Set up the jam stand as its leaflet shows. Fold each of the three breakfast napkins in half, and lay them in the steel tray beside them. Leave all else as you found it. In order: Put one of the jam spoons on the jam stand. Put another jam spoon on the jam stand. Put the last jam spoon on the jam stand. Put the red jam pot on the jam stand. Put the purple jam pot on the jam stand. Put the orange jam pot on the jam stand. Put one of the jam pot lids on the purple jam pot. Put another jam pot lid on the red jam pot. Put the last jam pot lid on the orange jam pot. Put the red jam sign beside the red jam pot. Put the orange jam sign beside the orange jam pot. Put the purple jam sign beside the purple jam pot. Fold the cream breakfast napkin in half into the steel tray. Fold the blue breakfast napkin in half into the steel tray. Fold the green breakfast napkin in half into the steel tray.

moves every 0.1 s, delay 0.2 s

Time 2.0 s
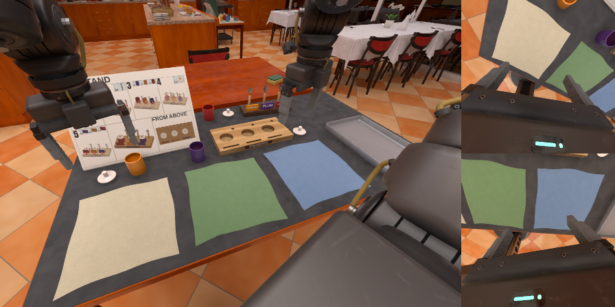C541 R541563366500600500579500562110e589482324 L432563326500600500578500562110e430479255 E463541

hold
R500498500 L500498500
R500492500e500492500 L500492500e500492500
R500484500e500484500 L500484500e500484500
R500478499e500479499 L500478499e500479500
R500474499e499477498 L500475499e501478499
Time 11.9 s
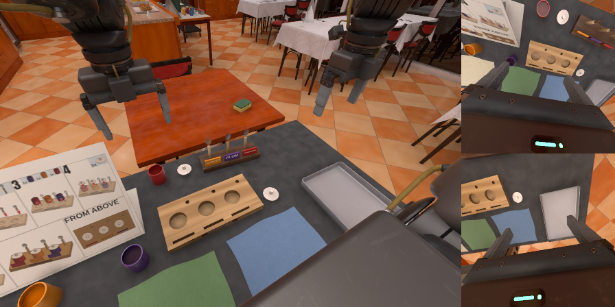C546 R568561355500600500590500544110e606480305 L453562339500600500590500544110e437478270 E475546

hold
hold
hold
hold
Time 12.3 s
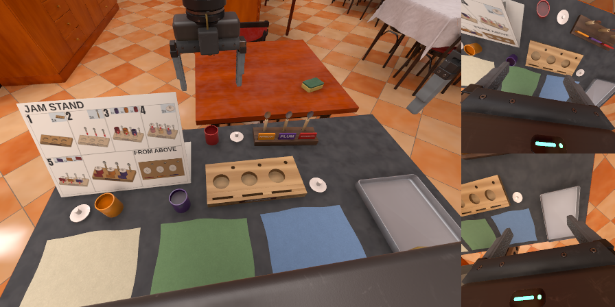C552 R601560331500600500599500515110e622479271 L487560349500600500599500515110e450476289 E492552

hold
hold
L496502498500498500500
L491504495500495500500
L486505493500492500500
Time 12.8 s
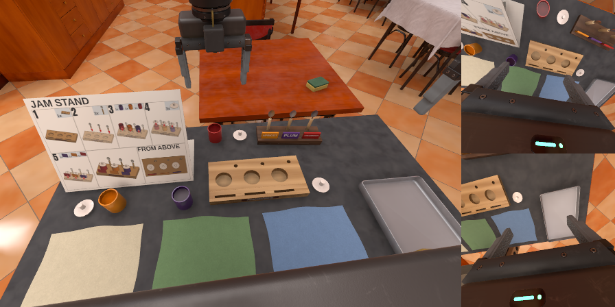C552 R602559330500600500599500514110e622479269 L488560349500600500599500514110e451476289 E493553

L481507491500490500496
L478509490500489500500
L476510489500487500494
L475510488500487500500
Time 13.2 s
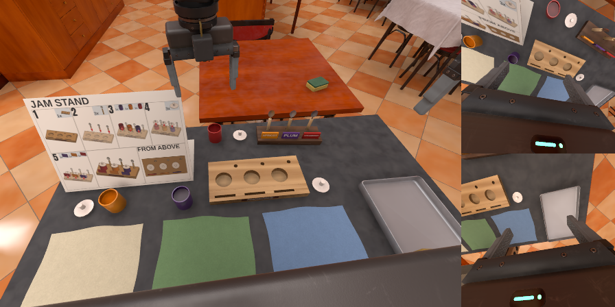C552 R602559330500600500599500514110e622479269 L481563346500600500596500527108e445475289 E493553

L474510487500487500500e471499501
L474510487500486500500e466503505
L474511488500486500495e466506506
L474511488500486500500e466508506
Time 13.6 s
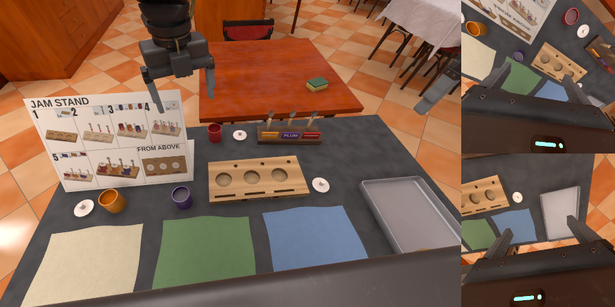C552 R602559330500600500599500514110e622479269 L470568340500600500589500546104e434474288 E493553

L475511488500486500500e468508504
L475511488499487500500
L475510487499487500496e472506500
L474510487500486500500e472507499
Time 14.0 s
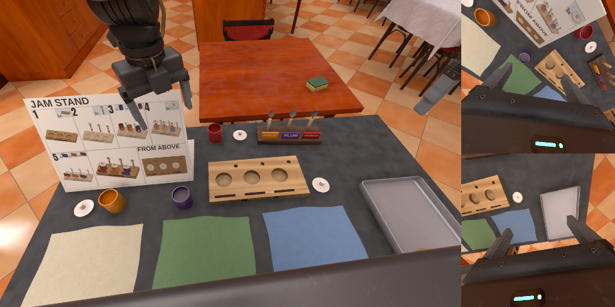C552 R602559330500600500599500514110e623479269 L460573335500600500577500564099e419476290 E493553

L475511488500486500500e472509499
L474511488500486500500e473509498
L474511488500487500496e472511498
L475511487500487500500e473511497
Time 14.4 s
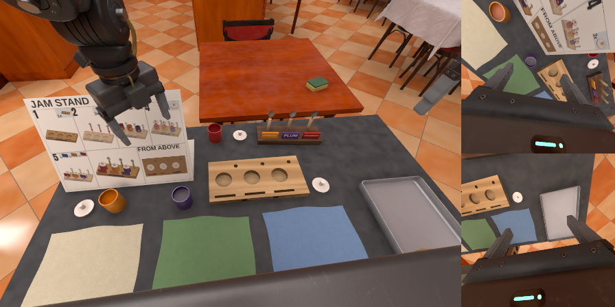C552 R602560330500600500599500514110e623479269 L448577329500600500562500579095e406480290 E493553

L475510487500486500500e473512496
L475510488500486501500e474512495
L475511488499487500496e473514495
L474511488499487500500e473514493
